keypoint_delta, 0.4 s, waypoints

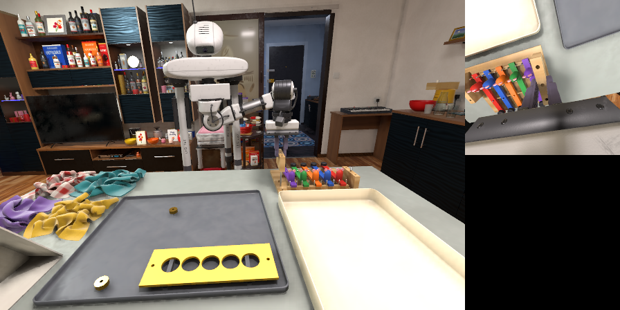R 169 254 740, 0 100 -1, -100 0 7, 17. Base. Camera 411, -1 33 95, 100 4 0

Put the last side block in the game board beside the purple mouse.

R504502505484501502517501497 B499500500
